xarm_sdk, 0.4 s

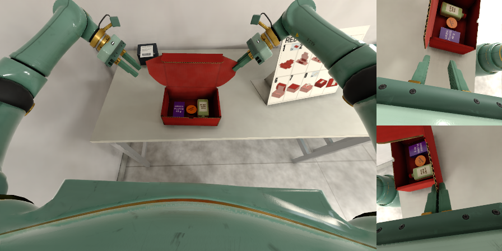R 612 -178 192, -6 62 -78, 100 0 -8, 2. L 573 232 195, -7 -62 -78, -100 0 9, 37. Base. Camera 138 3 536, 48 2 -88, 4 -100 0
right.set_servo_cartesian([611.8, -178.0, 192.0, -173.9, -38.4, 86.2])
right.set_gripper_position(16)
left.set_servo_cartesian([573.2, 231.7, 195.1, 173.7, -38.2, -85.9])
left.set_gripper_position(287)
base.move(0.0, 0.0, 0.0)

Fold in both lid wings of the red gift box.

right.set_servo_cartesian([611.5, -178.1, 190.3, -173.5, -38.4, 86.1])
right.set_gripper_position(4)
left.set_servo_cartesian([605.9, 205.3, 192.0, 174.8, -37.9, -86.4])
left.set_gripper_position(387)
base.move(0.0, -0.1, 0.0)
